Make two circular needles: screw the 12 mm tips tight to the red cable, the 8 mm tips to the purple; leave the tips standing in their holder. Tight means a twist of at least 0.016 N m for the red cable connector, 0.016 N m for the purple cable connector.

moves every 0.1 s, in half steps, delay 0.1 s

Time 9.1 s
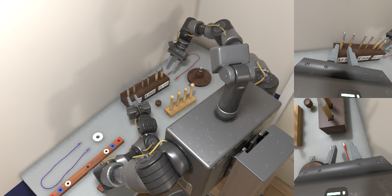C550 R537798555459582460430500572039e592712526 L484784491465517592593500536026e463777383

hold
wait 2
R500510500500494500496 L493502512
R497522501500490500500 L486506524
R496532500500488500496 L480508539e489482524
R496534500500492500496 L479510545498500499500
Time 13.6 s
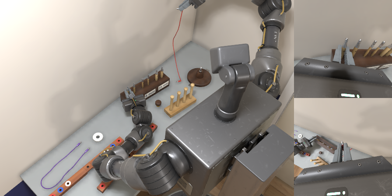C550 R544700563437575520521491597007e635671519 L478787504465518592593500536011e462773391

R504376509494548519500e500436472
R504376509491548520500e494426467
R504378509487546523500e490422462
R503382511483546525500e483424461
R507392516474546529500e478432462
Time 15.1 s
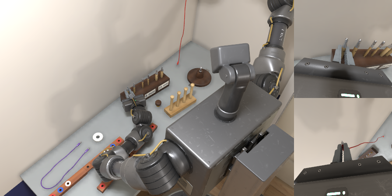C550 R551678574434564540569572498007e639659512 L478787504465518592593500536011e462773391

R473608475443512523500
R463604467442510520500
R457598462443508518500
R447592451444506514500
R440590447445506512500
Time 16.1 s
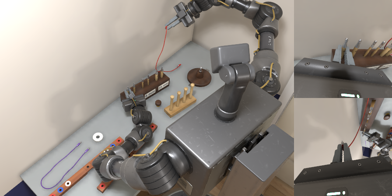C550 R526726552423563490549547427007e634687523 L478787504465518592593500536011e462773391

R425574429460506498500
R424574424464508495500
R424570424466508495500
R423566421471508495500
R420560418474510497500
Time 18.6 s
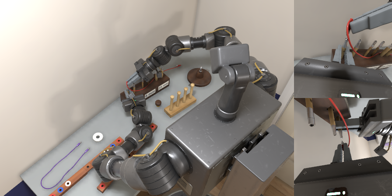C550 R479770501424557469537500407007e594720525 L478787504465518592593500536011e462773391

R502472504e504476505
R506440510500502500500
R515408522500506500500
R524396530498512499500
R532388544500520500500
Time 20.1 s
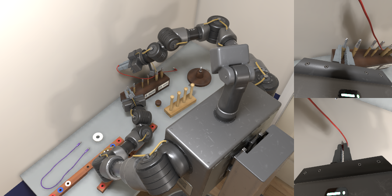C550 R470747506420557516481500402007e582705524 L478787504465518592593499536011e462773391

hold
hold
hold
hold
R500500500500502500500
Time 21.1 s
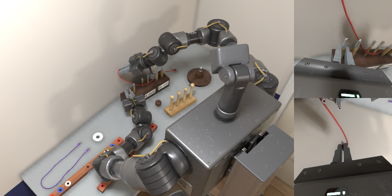C550 R472758506419558510487500401007e586712525 L478787504465518592593499536011e462773391

R533552482500444500500
R533528479499440502500
R529518477499442502500
R522520482500456500500
R511526488500472500500
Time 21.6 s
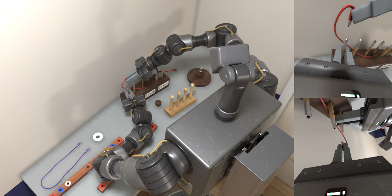C550 R479767502422557474532500405007e595716526 L478787504465518592593500536011e462773391

R504524493500488500500
R501514498
hold
R500500500
hold
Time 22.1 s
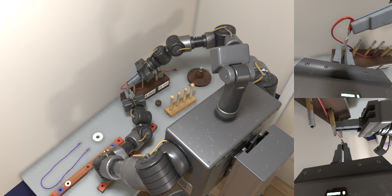C550 R480770501424557469537500407007e594718525 L478787504465518592593500536011e462773391

hold
R500504500
R500506500
R500508500
R500508500
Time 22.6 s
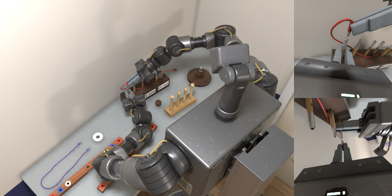C550 R480771501424557469537500407007e594718525 L478787504465518592593500536011e462773391

R500512500
R500512500
R501508498
hold
hold
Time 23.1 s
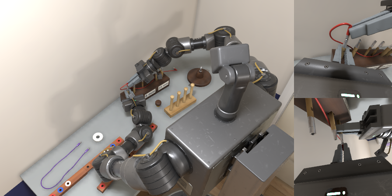C550 R480772501424557470537500407007e594719525 L478787504465517592593500536011e462773391

hold
L500500500500500500506
hold
hold
hold
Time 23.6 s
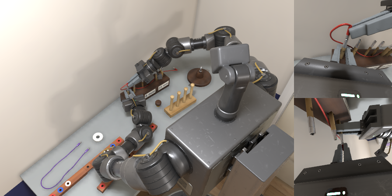C550 R480772501424557470537500407007e594720525 L478787504465517592593500536017e462773391

L500498500
L499484495
R501502503 L494466490
L489468503
L485484526
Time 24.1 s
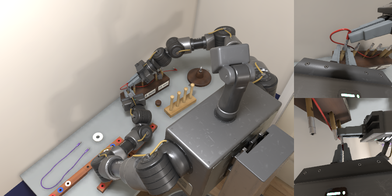C550 R480772501424557469537500407007e594720525 L477783503465518592593500536017e461772390

L480494544
L479498548
R500500500 L491500536500500500497
L505500519500500500496
R500498500 L517500494500500500490
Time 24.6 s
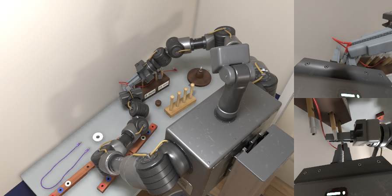C550 R480772502424557470537500407007e594719525 L474782512465518592593500536016e461769395

L520500470500500500503
L524502454
L526502446
L507500463
L492500482
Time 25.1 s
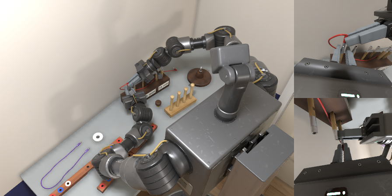C550 R480772502424557469537499407007e594719525 L479781504465517592594500535017e461772392

L480502507
L480500530
L477500544
L477500549
L490500538
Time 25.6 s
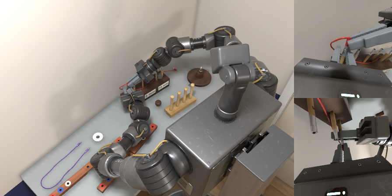C550 R480772502424557469537500407007e594719525 L475782510465517592594500535017e460770394

L504500521
L517500494
L520500470
L519500455
L518500453
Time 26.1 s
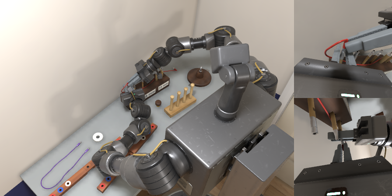C550 R480772502424557469537500407007e594719525 L477782508465517592593500535017e461771393

R498500499 L506500465e491504483
L493500480
L483500506
L480500530
L479498545
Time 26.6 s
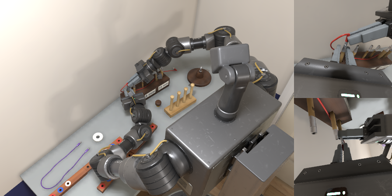C550 R479772501424557470537500407007e594719525 L477782505465517592594500535017e460770392

L479498548
L491500536
L505500519
L517500494
L520498470
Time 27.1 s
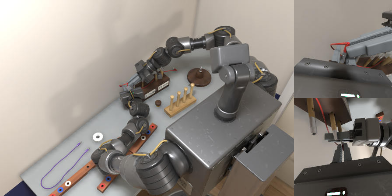C550 R480773502424557469537500407007e594719525 L475782512465517592593500535017e461769396

L520500456
L521500452
L514502467
L509502484
L504500498
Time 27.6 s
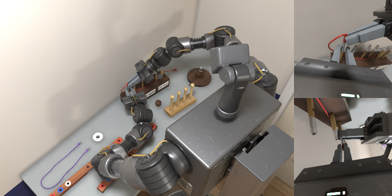C550 R480772501424557469537500407007e594719525 L479782503465517592593500536017e461771392

hold
L503500499
L499500497
L491500495
L486500501
L480500519
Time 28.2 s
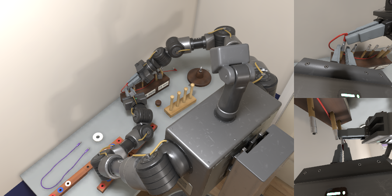C550 R480772502424557469537500407007e594719525 L478782503465517592593500536016e460771391

L481500537
L479500548
L484500544
L497500529
L512498507
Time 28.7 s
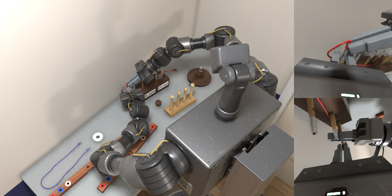C550 R480772502424557469537500407007e594719525 L474782511465517592594500535017e460769395

L520498481
L520500461
L521500452
L516500456
L502500469
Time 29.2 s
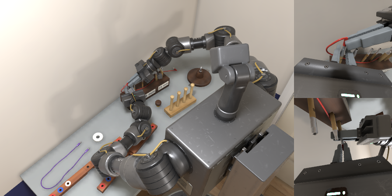C550 R480772502424557469537500407007e594719525 L478781506465518592593500536017e461771392

L489500491e487494495
L480500519
L480500539
L478500547
L484500544
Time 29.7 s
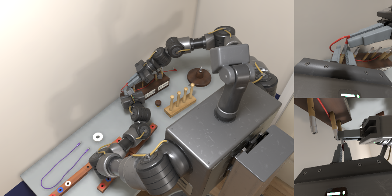C550 R479772502424557470537500407007e594719525 L476782506465517592594500535017e459769393

L497500529
L511500509
L521500484
L519500467
L519500458
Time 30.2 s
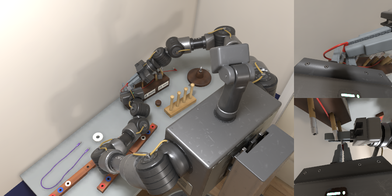C550 R480773501424557469537500407007e594719525 L476782511465517592593500536017e461769395

L516500461
R497502501 L505500475
L497500489
hold
hold
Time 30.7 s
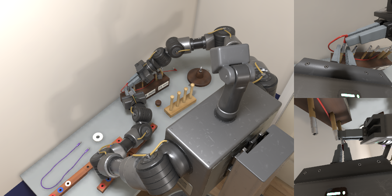C550 R479773502424557470537500407007e594720525 L478782504465518592594500535016e460770392

R501500498 L500500500500500500496
hold
hold
L500498500500500500497
L500498500500500500497
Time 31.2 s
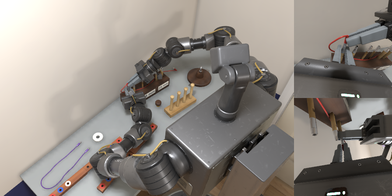C550 R480773502424557470537500407007e594720525 L478782505465518592594500535012e460770392

L500498500500500500497
hold
R500500500500512500500
R500500500500528500500
R501500498500540500500e512510500 L501500498
R501500498500544500500
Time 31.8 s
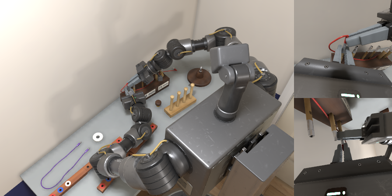C550 R480773502421557479526500403007e595721525 L478782505465518592594500535011e460770392

R501500498500544500500
R498500499500542500500
R498500499500530500500
R500500500500514500512 L500500500500500500512
R500500500
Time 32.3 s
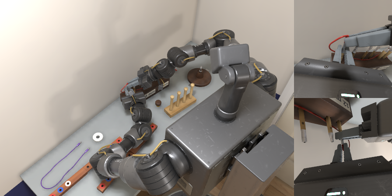C550 R480773501418557505494500400007e594724524 L478782504465518592594500535011e459770392

hold
hold
hold
hold
R522488506509496496500 L503498495
R546478512520490493500 L504498489
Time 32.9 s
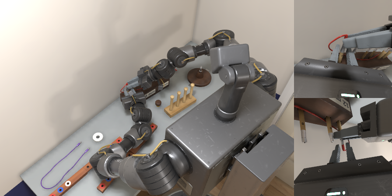C550 R480773501418557505494500400019e595723524 L478782504465518592594500535023e459770392

R565472528536482489500 L508496482500498500500
R572478539548474484500e549444512 L512496479
R571482550556470479500e546436512 L514496480
R570488554557468477521 L514498480500498500503
R566494554555468476500 L515500481
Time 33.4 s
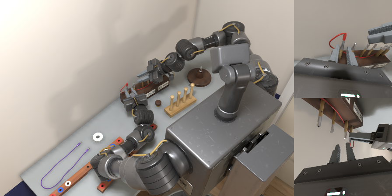C550 R494768509423563512511532406019e605713527 L480781500465518592593500536023e460771391

R566496558554468474500 L519500483500498500500
R563500559553466473500 L521500484502496501500
R561502563554464471500 L520502486
R561506563552462470500 L522504490500496500500
R559508562550462469500e532472497 L523504492500496500500
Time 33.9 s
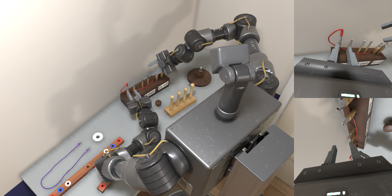C550 R510767523433571522546563437040e615704528 L484781496462517591592500538026e465775390

R558512563547462467500 L524506498500496500500
R556514562545462466500 L522508501e524504514
R556520562545460466500 L518508505500498500500
R555522564543460465500 L513506510
R555526564541460464500 L507506511
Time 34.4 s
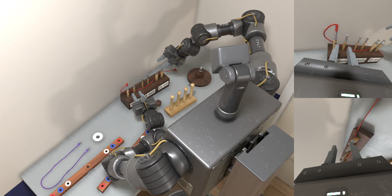C550 R526771540445577532579560490040e624699527 L490783496460517590591500540026e472777393

R554530563540458463500 L501504510
R551536559539458460500e504496500
R550544558537458459500 L499500502
R548552557535458460500
R547564555530460460500
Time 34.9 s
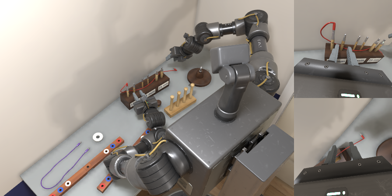C550 R537778554457581541589532532040e626699526 L490784498460517590591500541026e472777394

R537572544524466466500
R526576531520472472500
R513564517512484484500
R507548508
R503526502
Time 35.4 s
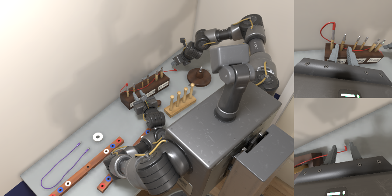C550 R546796564467582546581500558040e622707527 L490784498460517590591500541026e472777394

hold
hold
hold
hold
R498510499500492500486e506498501 L494504510
R501520498500482500500e508506498 L489508524
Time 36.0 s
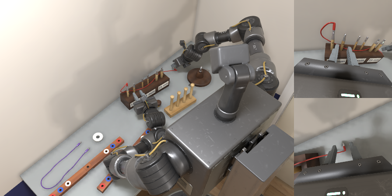C550 R546799565467582546581500558040e622708527 L490784498460517590591500541026e472777394

R501530498500480500500e508512498 L482510536
R501532498499484502500e508516498 L481512542
R501528498 L481508542
R500520500 L485506535
R498514499 L488504525
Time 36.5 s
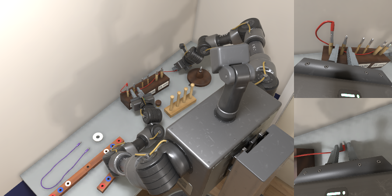C550 R546805564461582541573500568026e623710526 L486786506460517590591500541026e472775397

R499510497 L491504516
hold
R500502500
hold
R500500500500500500474
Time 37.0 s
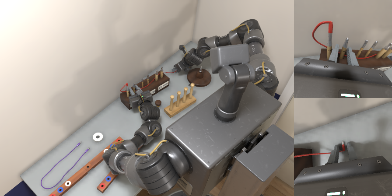C550 R546807564461582542573500568026e623712526 L485787510460517590591500541026e472774399

hold
hold
hold
hold
hold
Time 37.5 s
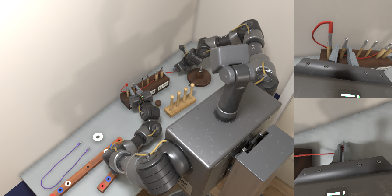C550 R546807564461582542573500568008e623712526 L485787510460517590591500541026e472774399

hold
hold
R500470500 L500500500500500500496
R498436499497504505500
R496402495489510512500
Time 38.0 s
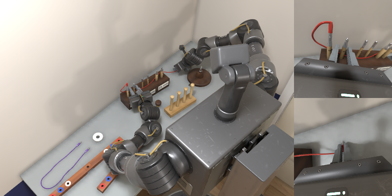C550 R546806564461582542573500568007e623711526 L485787510460517590591500541026e472774399

R493386489478518518500 L501498498500500500496
R487378486471524523500e532442493 L501498498500500500496
R485380482467528525500e527444493 L500500500500500500496
R483384481463530525500 L500500500500500500496
R481388480460530526500 L500500500500500500496
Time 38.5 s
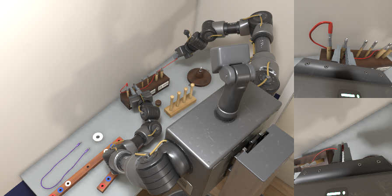C550 R544779562454582534581523553007e632698525 L485787510460517590591500541016e472773399

R478390478455532527500 L500498500500500500496
R475398474452534528500 L500500500500500500497
R466414467448536526500
R455430458446536522500 L500500500500500500497
R442448448442536520500e474486506
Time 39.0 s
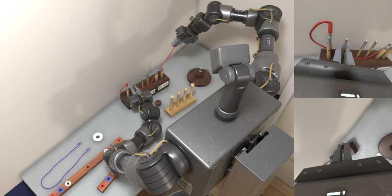C550 R538754556443580517582555514007e636691523 L485787510460517590591500541011e472773399

R434464442443536518500
R427480435443536516500
R424488431441534515500
R423492433440532512500
R424496431441530510500
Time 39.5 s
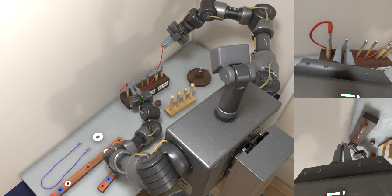C550 R522745541434575498570560461007e628691525 L485787510460517590591500541011e472773399

R421504429440530507500e448528510
R422516427440528505500e448534510
R422530430442526501500e444544509
R425546429444524500500e443556507
R425556429450520499500e438560504
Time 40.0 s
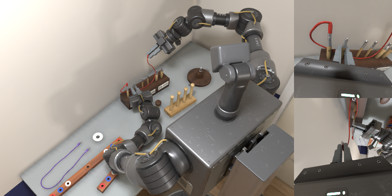C550 R501749522427565477551528419007e612702528 L485787510460517590591500541011e472773399

R429562431455518497500
R441570438464512498500
R456568452478508499500
R478560474488504500500
R494548487
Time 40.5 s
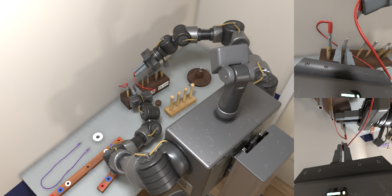C550 R487765507425558467541501409007e601716526 L485787510460517590591500541011e472773399

R502530497
hold
hold
hold
hold
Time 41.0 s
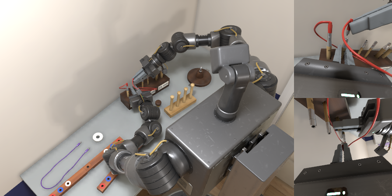C550 R487770507425557466541499409007e601719526 L485787510460517590591500541011e472773399

hold
hold
hold
hold
R498470503500502500500
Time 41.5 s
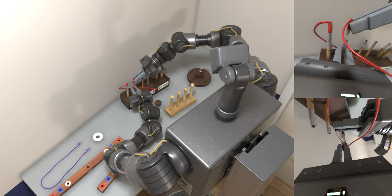C550 R487770507425557466541500409007e601719526 L485787510460517590591500541011e472773399

R498436508500504500500
R497400514502508501500e507442508
R496384516501512498500e505430507
R491374516501516498500e502428504
R488370514500518500500e498428503
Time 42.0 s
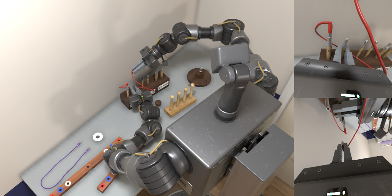C550 R486753509424557470536500407007e602709527 L485787510460517590591500541011e472773399

R480372507500520500500e487428499
R470380496500522500500e471430495
R448402470500520500500e448440491
R428434445500516500500e419454484
R413470423e402472478
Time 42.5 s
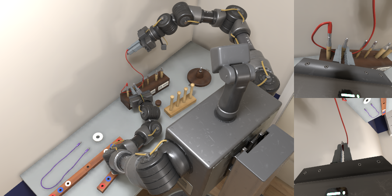C550 R480724509420557484520500402007e596692527 L485787510460517590591500541011e472773399

R410500412e398488474
R410520407e398500469
R414520409e401502464
R421518416
R432518426
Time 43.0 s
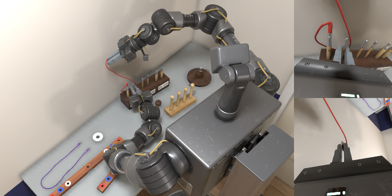C550 R458723488419558487516500401007e571689519 L485787510460517590591500541011e472773399

R448514442500498500500
R465508461
R481502480
hold
R501500498
